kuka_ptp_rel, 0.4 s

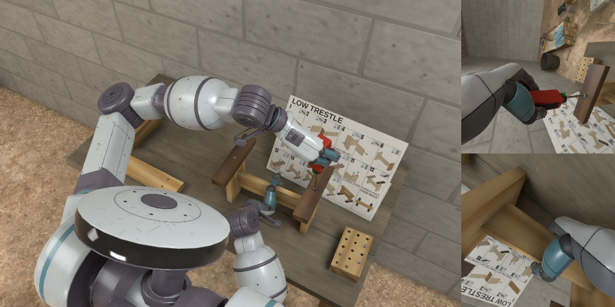R joints 40 10 -42 125 156 77 38, 676 20 99, 98 8 17, 17 2 -98, 24, tips 22 29 150, 30 81 151, 6 66 151. L joints 117 35 -68 122 78 -57 -34, 634 -116 386, 67 -24 -70, 34 94 0, 35, tips 24 -31 153, 28 -86 154, 6 -85 154. Torso joints 409. Base. Camera -73 -300 1222, 53 36 -77, 51 -86 -4

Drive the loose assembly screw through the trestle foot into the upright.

R: GRIP(9.5)
L: PTP_REL {A1 -0.19, A2 0.02, A3 -0.09, A4 0.04, A5 -0.21, A6 0.10, A7 -0.03}
L: GRIP(19.7)
L: SET_thumb({thumb_x -1.3, thumb_y -0.2, thumb_z -0.1})
